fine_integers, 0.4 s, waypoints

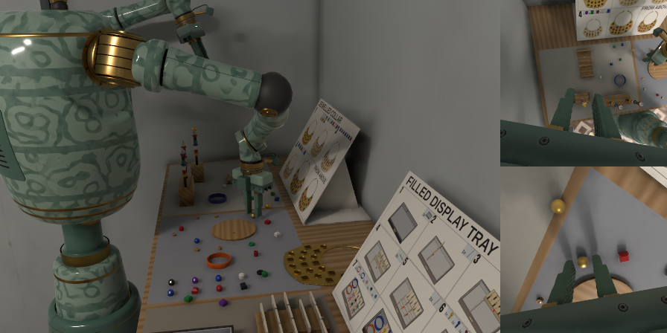R 396 -239 23, -1 0 -100, 5 -100 0, 26. L 557 124 408, 19 -34 -92, -86 -50 0, 26. Base. Camera -505 -1140 591, 67 67 -32, 70 -71 -4
39587,-23933,2280,-31399,-860,96,2561,55694,12404,40798,25139,-14417,5046,2640,0,0,0

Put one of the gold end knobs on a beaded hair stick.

39563,-23873,1307,-31392,-869,31,1262,55698,12409,40796,25140,-14418,5046,2640,4,1,3
